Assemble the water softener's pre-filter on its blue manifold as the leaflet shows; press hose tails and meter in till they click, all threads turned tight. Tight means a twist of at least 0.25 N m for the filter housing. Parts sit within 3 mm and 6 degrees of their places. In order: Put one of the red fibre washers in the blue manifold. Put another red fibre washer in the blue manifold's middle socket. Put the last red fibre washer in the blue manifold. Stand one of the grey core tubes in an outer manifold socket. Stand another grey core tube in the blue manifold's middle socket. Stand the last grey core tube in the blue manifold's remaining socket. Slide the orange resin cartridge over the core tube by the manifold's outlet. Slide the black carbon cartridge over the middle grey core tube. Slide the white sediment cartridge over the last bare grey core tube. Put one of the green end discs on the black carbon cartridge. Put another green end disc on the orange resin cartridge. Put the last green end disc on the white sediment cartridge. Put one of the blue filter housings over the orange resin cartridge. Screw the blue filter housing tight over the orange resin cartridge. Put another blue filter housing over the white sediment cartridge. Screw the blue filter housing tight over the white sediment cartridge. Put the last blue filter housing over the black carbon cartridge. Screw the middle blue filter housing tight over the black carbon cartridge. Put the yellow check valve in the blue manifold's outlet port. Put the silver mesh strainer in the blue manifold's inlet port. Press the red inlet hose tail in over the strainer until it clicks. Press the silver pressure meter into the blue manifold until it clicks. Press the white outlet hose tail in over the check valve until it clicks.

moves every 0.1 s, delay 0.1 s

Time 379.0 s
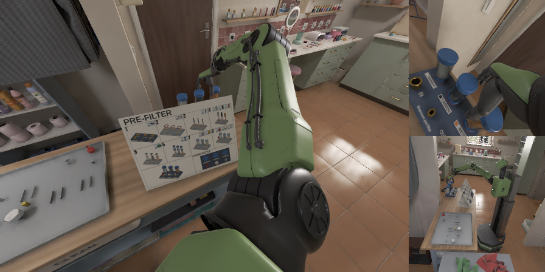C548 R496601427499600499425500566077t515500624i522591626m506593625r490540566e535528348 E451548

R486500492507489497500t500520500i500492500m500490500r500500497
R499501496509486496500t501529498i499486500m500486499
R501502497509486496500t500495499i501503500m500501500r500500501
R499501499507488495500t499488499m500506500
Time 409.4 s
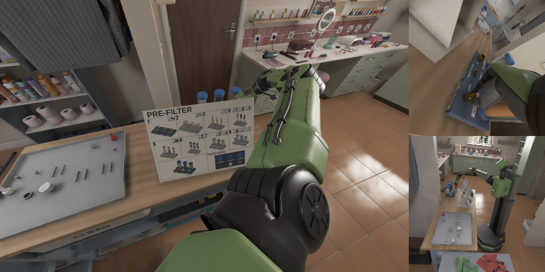C548 R548621412496597526401500484008t515530624i516561626m506545562r490543556e564547341 E451548

Rt500497500m500499504r500499505
Rm500499507r500500506
Rm500500503r500499506
Rm500498505
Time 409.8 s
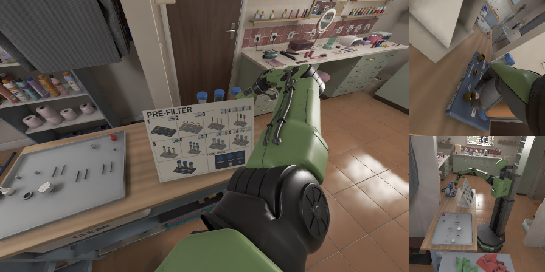C548 R548621412496597526401500484014t515527624i515567625m506544569r490542562e564547341 E451548

Rm500499504r500499503
hold
Rm500500502r500500501
Rm500501502
R499499500
R499491499500497500500
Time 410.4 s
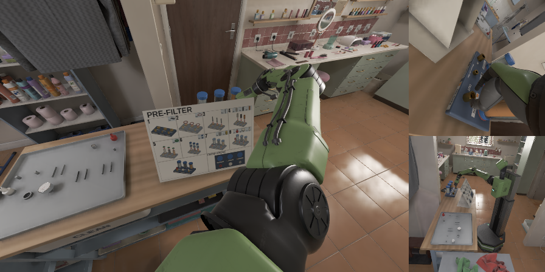C548 R548621412496597526401500484013t515527624i515567625m506543573r490540566e564547341 E451548

R497483499499495501500t500497500i500502500
R491484498497496500500
R484490496495499500500
R473495493492500501500
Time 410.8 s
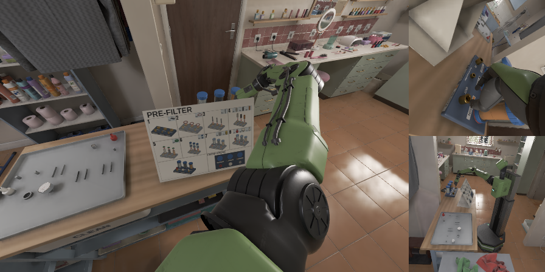C548 R546616411494597523402499479016t515525624i516569625m506543574r490540566e562546342 E451548

R463496490491500501500
R457496488490500501500
R454497486490501501500
R453498485491501500500
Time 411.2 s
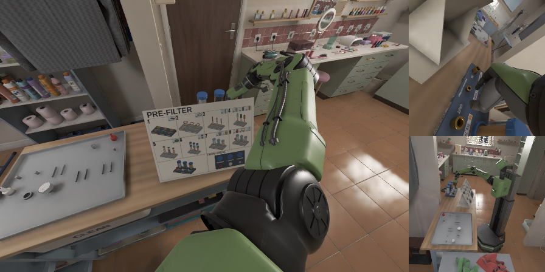C548 R532614407493599511402496479017t515524624i516569625m506544574r490540566e557541344 E451548

R454499483492502499500
R455499481492502499500
R457499480493502499500
R465500482494502499500
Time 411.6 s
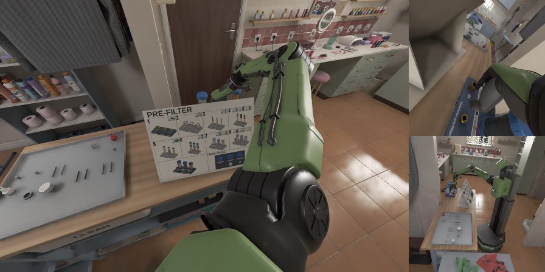C548 R513614400495600498402494482017t515524624i516569625m506544574r490540566e551536345 E451548

R474501485496503499500
R486501492
R496500497
hold
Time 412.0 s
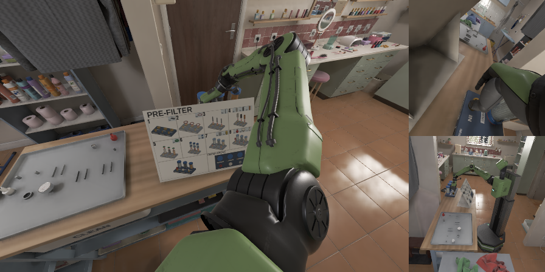C548 R501614393496600492401495486017t515524624i516569625m506544574r490540566e548532346 E451548

hold
R500500500500500500500
hold
B500500505
B500500514
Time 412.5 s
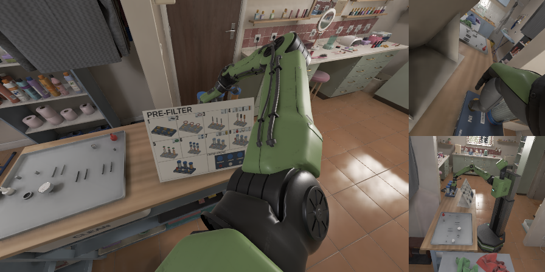C548 R501614393496600492401495486017t515524624i516569625m506544574r490540566e548532346 E451548

B500500526
R498500499 B500500536
B500500546
B500500554
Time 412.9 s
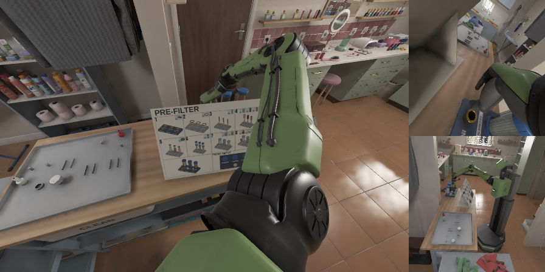C548 R501614393496600492401495486017t515524624i516569625m506544574r490540566e548532346 E451548

R499499500 B500500562
B500500568
B500500574
R499500499 B500500578
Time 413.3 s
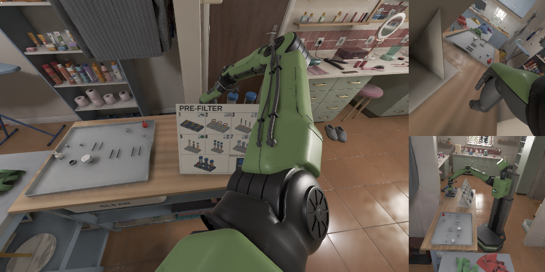C548 R501614393496600492401495486017t515524624i516569625m506544574r490540566e548532346 E451548

B500500582
B500500583
B500500583
B500500581
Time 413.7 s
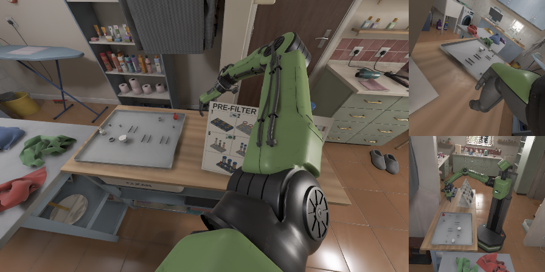C548 R501614393496600492401495486017t515524624i516569625m506544574r490540566e548532346 E451548

B500500578
B500500574
B500500568
B500500561
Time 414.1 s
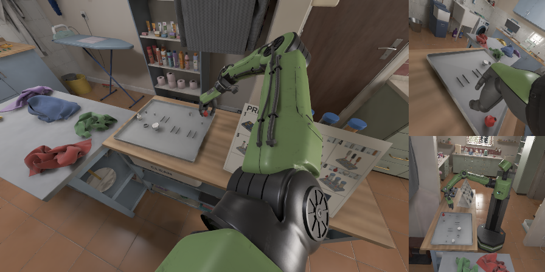C548 R501614393496600492401495486017t515524624i516569625m506544574r490540566e548532346 E451548

B500500553
B500500545
R501499500 B500500535
B500500525
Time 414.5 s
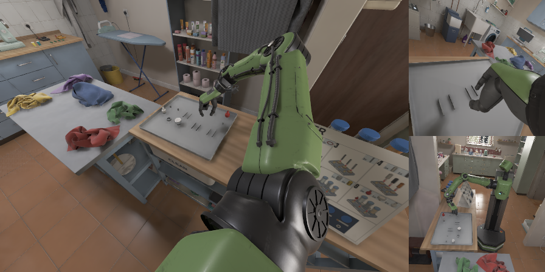C548 R501614393496600492401495486017t515524624i516569625m506544574r490540566e548532346 E451548

R501500500 B500500514
R502500500
hold
hold
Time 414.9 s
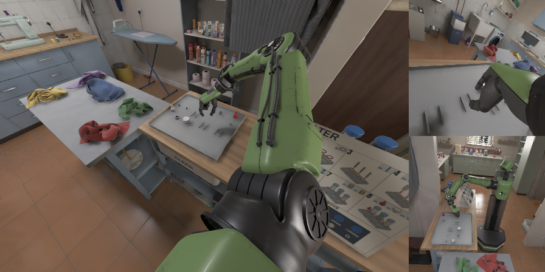C548 R501614393496600492401495486017t515524624i516569625m506544574r490540566e548532346 E451548

hold
hold
R507503511503504499500
R516506523507508499500
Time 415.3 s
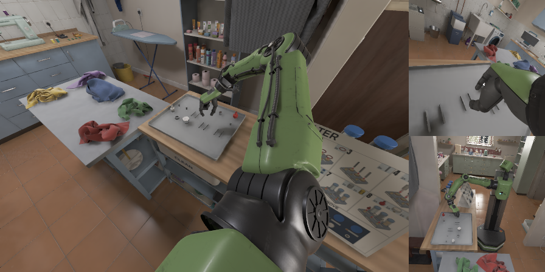C548 R502614394496600493401495486017t515524624i516569625m506544574r490540566e548532346 E451548

R523508532510511499500
R527507535512512498500
R528506535512512497500
R528505533512512497500
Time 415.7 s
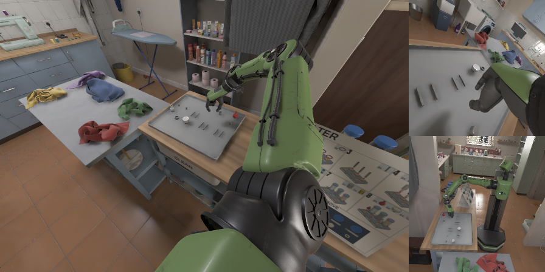C548 R512617408498600508400498502017t515524624i516569625m506544574r490540566e551535345 E451548

R525505530512511498500
R521505524511510498500
R513508516507509498500
R506511508504509499500
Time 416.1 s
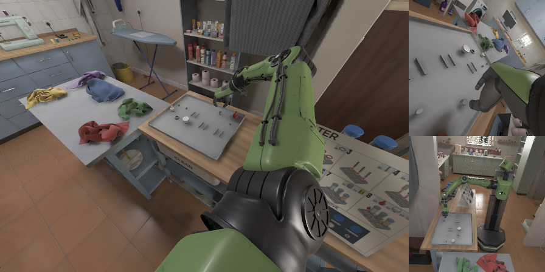C548 R522619420504597523401500517017t515524624i516569625m506544574r490540566e555538345 E451548

R502508503502506500500
R500503501
hold
hold
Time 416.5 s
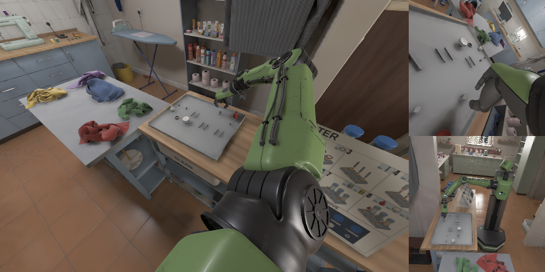C548 R523622421506597525403500524017t515524624i516569625m506544574r490540566e556540344 E451548

R500500500
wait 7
R499500500
hold
hold
hold
R498508501500507500500
R498516501500513500500
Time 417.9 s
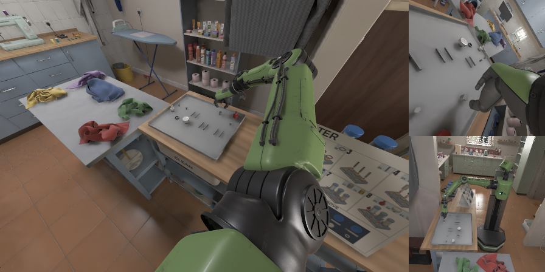C548 R523622421506597525403500524017t515524624i516569625m506544574r490540566e556540344 E451548

R498519501500516500500
R499518501500517500500
R499516500500516500500
R499513500500513500500
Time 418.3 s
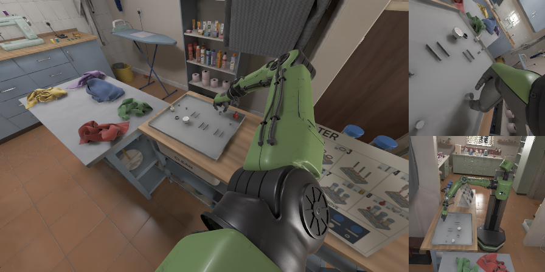C548 R522629421511597523410500545017t515524624i516569625m506544574r490540566e555540345 E451548

R499508500500508499500
hold
hold
hold
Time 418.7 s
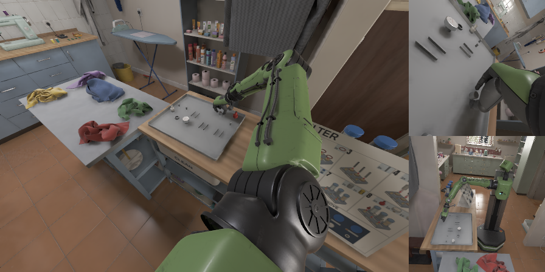C548 R522633421515597521417501556017t515524624i516569625m506544574r490540566e553540346 E451548

Rt500504500i499496500
hold
Rt500504500i500496500
Rt500503500i501496500
Rt500503500i501496500
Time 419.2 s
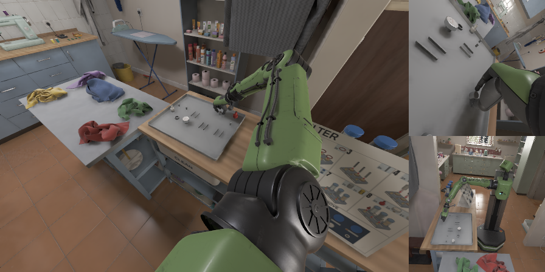C548 R522633421515597521417501556012t515528624i515566625m506543574r490540566e553540346 E451548

Rt500503500i500496500
Rt500503500i500496500
Rt500503500i500496500
Rt500502499i500497499
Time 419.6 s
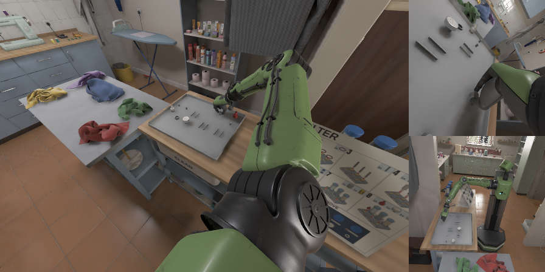C548 R522633421515597521417501556007t515531624i516562626m506543574r490540566e553540346 E451548

Rt500506498i501493497m500500497r500500498
Rt500507498i501493497r500500497
Rt500508498i501493498m500500497
Rt501508498m500500497r500500497
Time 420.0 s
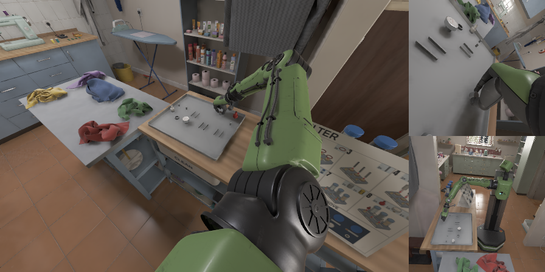C548 R522633421515597521417501556006t515531624i516560625m506544571r490541563e553540346 E451548

Rm500500497r500500497
Rm500500497
R500496500500496500500m500500497r500501497
R500489499500489500500
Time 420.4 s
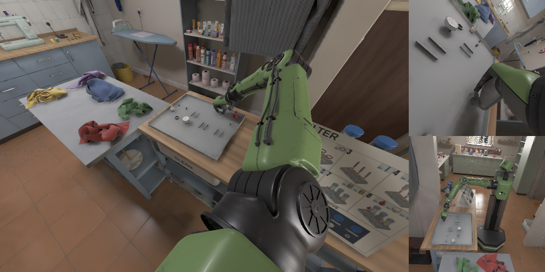C548 R522633421515597521417501555006t515531624i516560625m507544568r490541560e553540346 E451548

R499484498500485500500m500500497r500501497
R497483496498483500500
R493485491496482500500m500500497r500501498
R487488486495482501500
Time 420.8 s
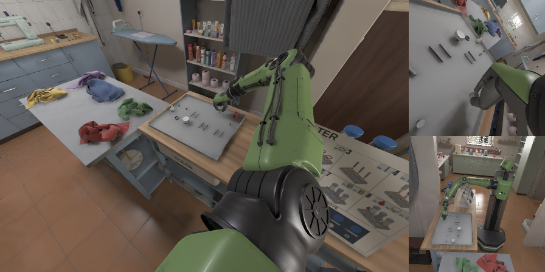C548 R521626419509597522405502532006t515531624i516560625m507544565r490542557e554539345 E451548

R484489482494483501500
R484489480494483501500m500501499
R484489479494482501500
R484489479494482500500
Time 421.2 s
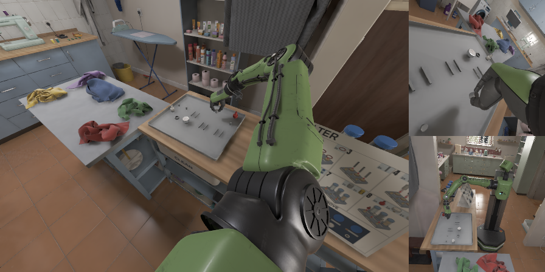C548 R515622412504599516401502510006t515531624i516560625m507545563r490543556e553537346 E451548

R485489479494482500500
R485488478495482501500
R486487478495482501500
R486486478495482500500
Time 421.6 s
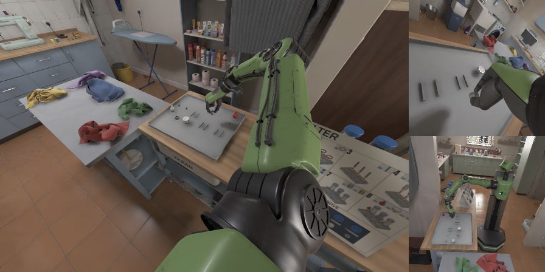C548 R508618403500600509401501483006t515531624i516560625m507545563r490543556e549534346 E451548

R487487479495483500500
R488488480495484501500
R492490485496488501500
R497495492498494500500
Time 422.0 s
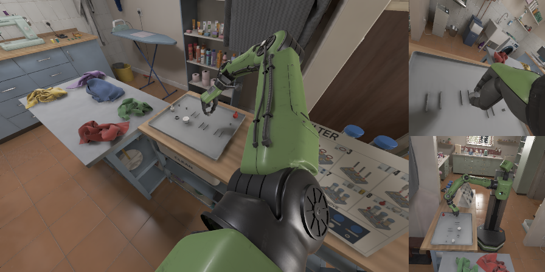C548 R503612395498600502408499460006t515531624i516560625m507545563r490543556e544531347 E451548

hold
hold
hold
B500500498
B500500491
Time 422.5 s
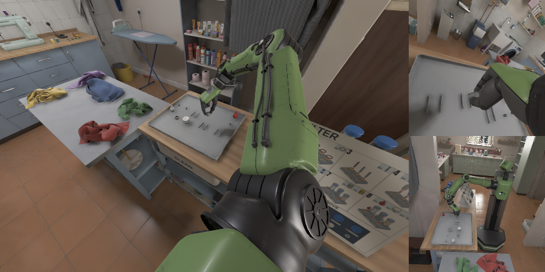C548 R502612394498600501410498457006t515531624i516560625m507545563r490543556e543530347 E451548

B500500480
B500500469
B500500459
R501500500 B500500450
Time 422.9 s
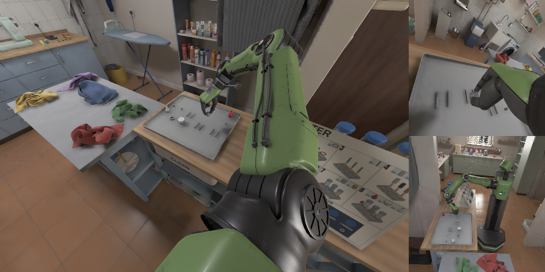C548 R502612394498600501410499457006t515531624i516560625m507545563r490543556e543530347 E451548

R501500500 B500500442
B500500434
R501499500 B500500428
R501499500 B500500424
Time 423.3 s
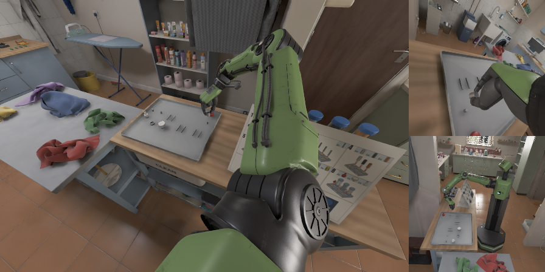C548 R503612394498600501410499457006t515531624i516560625m507545563r490543556e543530347 E451548

B500500421
B500500418
B500500417
B500500418
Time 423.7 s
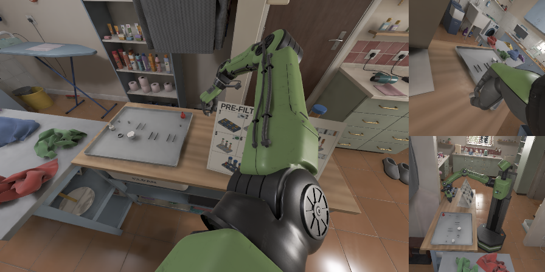C548 R503612394498600501410498457006t515531624i516560625m507545563r490543556e543530347 E451548

B500500421
B500500424
B500500429
B500500436
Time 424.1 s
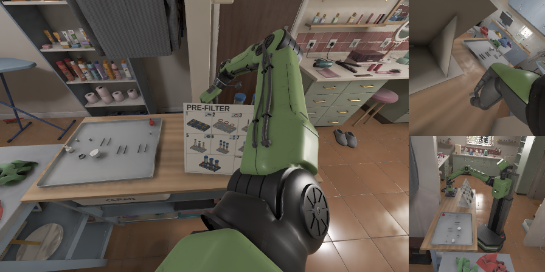C548 R503612394498600501410498457006t515531624i516560625m507545563r490543556e543531347 E451548

B500500443
B500500452
B500500461
R498500499 B500500471
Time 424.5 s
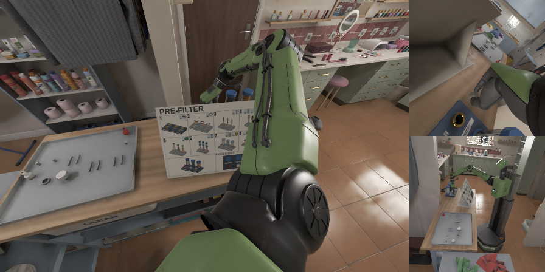C548 R503612394498600501410498457006t515531624i516560625m507545563r490543556e543531347 E451548

B500500481
B500500491
hold
hold
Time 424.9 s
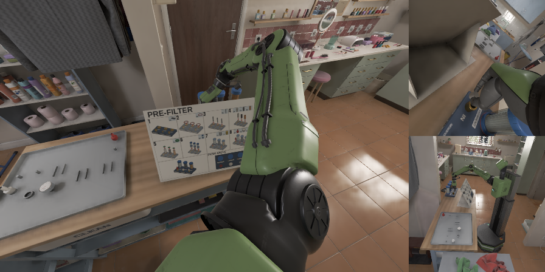C548 R502612394498600501410498457006t515531624i516560625m507545563r490543556e543530347 E451548

R498502503505498502500 B500500500
R497504507509495504500
R496504508512494505500
R496505508512495505500
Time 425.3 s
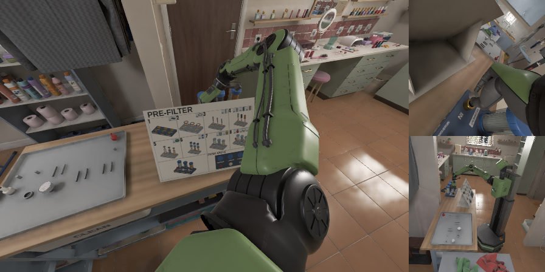C548 R502613395495600507411499454006t515531624i516560625m507545563r490543556e544530347 E451548

R497508506510499505500
R498510504507502503500
R499507502504502502500
R500503501
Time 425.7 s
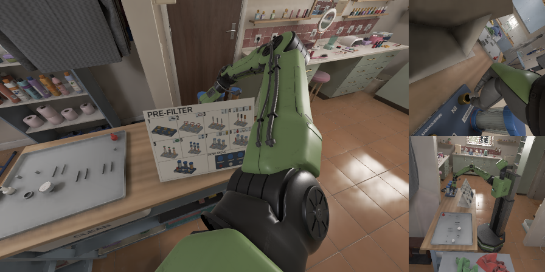C548 R500616398488597521412500452006t515531624i516560625m507545563r490543556e548532346 E451548

R500501500
hold
hold
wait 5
R500502499500500499500
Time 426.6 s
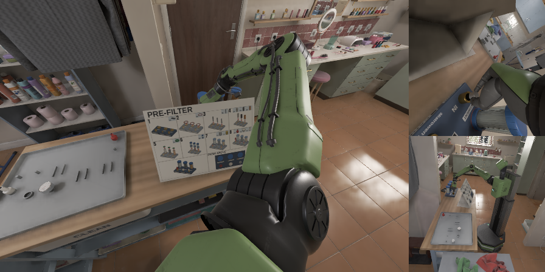C548 R500617399488597523412500452006t515531624i516560625m507545563r490543556e548532346 E451548

R500505499500500498500
R500504499
R500502499
R500503500500502500500
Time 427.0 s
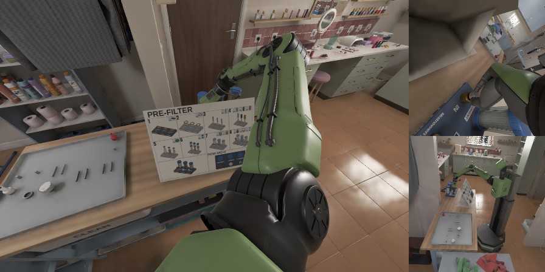C548 R500618398490597523412502452006t515531624i516560625m507545563r490543556e548532346 E451548

R500506500500504500500
R500505500500504500500
hold
hold
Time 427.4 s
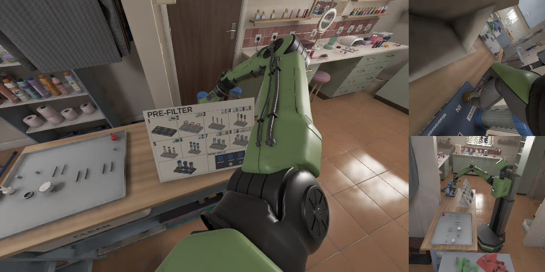C548 R500620398491597523410502456006t515531624i516560625m507545563r490543556e548533346 E451548

hold
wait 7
Rt502508498r500501500
R500501500500501500500
R500503500500502500500
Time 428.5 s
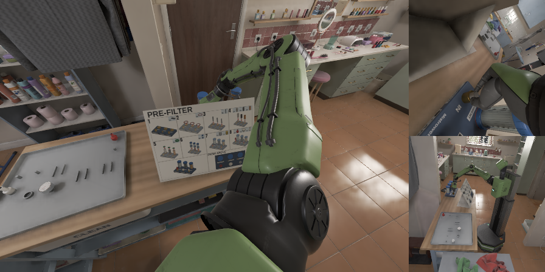C548 R500620399491597523410502456006t516531624i516560625m507545563r490543556e548533346 E451548

R500503499500502500500
hold
hold
R500500500
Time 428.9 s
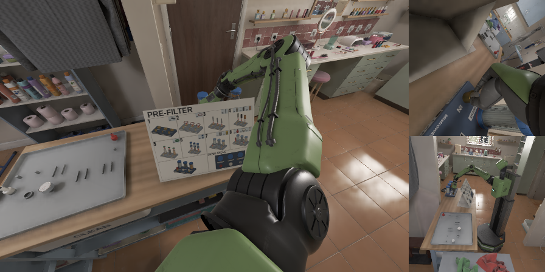C548 R501621398491597523409502458006t516532624i516561625m507545563r490544556e549533346 E451548

hold
Rt500504499i500497499
Rt500499500i500499500
Rt500498500i500501500
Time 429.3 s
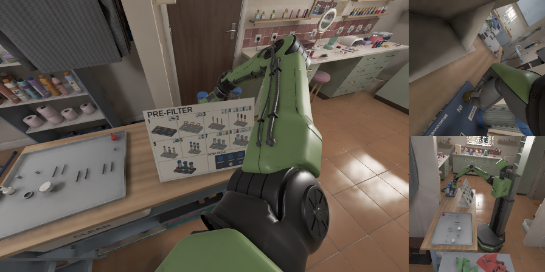C548 R501621398491597523409502458007t516531624i515561625m507545563r490544556e549533346 E451548

Rt500497500i500503500
Rt500497500i500504500
Rt500496500i500506500m500500502r500499502
Rm500497504r500499505
